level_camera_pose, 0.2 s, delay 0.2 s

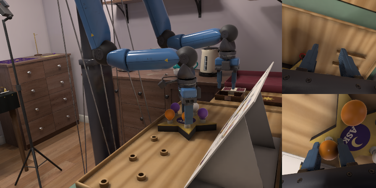R 147 344 804, 0 100 0, 0 0 100, 39. L 359 288 1008, -1 100 0, 89 0 -46, 48. Base. Camera 417, -2 29 96, 100 7 0
R537586451500600500500500600039 L590572502499600500589500454048 B500500500

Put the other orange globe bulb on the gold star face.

R537586451500600501582500557035
